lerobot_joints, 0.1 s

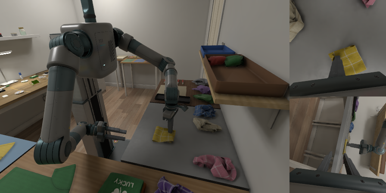R joints 15 43 -121 113 -80 -94 -157, 249 -179 764, 93 25 -26, 25 7 97, 47. L joints 63 4 -95 83 -117 80 67, 528 -89 779, 0 -1 -100, -26 -97 1, 0. Torso joints 793. Camera 591 -769 1377, -27 85 -46, 96 28 -5
{"right_j1.pos": 15.0, "right_j2.pos": 43.5, "right_j3.pos": -121.4, "right_j4.pos": 113.5, "right_j5.pos": -80.1, "right_j6.pos": -93.6, "right_j7.pos": -156.9, "right_grip.pos": 37, "left_j1.pos": 62.6, "left_j2.pos": 4.0, "left_j3.pos": -94.5, "left_j4.pos": 82.7, "left_j5.pos": -117.0, "left_j6.pos": 80.4, "left_j7.pos": 67.1, "left_grip.pos": 0, "t1.pos": 792.7}

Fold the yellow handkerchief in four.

{"right_j1.pos": 15.0, "right_j2.pos": 43.5, "right_j3.pos": -121.4, "right_j4.pos": 113.5, "right_j5.pos": -80.1, "right_j6.pos": -93.6, "right_j7.pos": -156.8, "right_grip.pos": 37, "left_j1.pos": 62.6, "left_j2.pos": 5.3, "left_j3.pos": -94.4, "left_j4.pos": 83.2, "left_j5.pos": -116.8, "left_j6.pos": 80.1, "left_j7.pos": 66.3, "left_grip.pos": 0, "t1.pos": 792.7}
